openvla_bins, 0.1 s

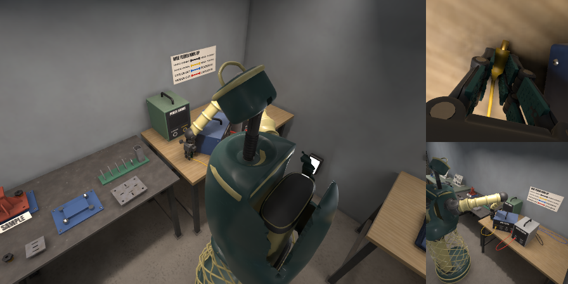R -183 108 1585, -13 70 70, 60 -50 62, 18. Base. Camera 1124, 1 -77 -64

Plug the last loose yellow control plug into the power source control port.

128 124 124 128 128 128 0 128 128 128
